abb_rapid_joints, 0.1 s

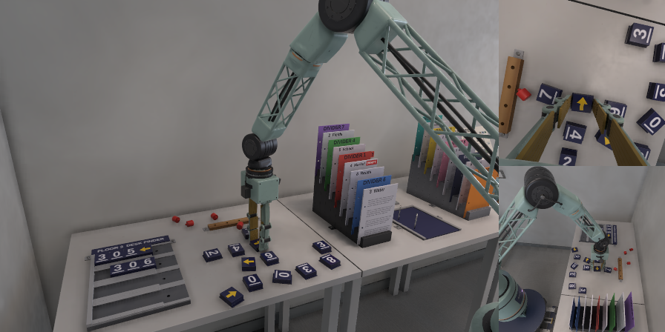R joints -7 42 107 0 31 107, 773 97 32, 0 0 -100, -99 16 0, 59. Torso joints 16. Base. Camera -17 749 639, 75 -58 -31, -61 -79 0
MoveAbsJ [-7.4,41.8,106.9,0.1,31.3,106.8], vmax, fine, tool0;
g_MoveTo 58.8;
Set_torso [16.3];
Set_base [0.0,0.0,0.0];

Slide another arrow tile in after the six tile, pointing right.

MoveAbsJ [-7.4,41.8,107.0,0.1,31.2,106.8], vmax, fine, tool0;
g_MoveTo 18.8;
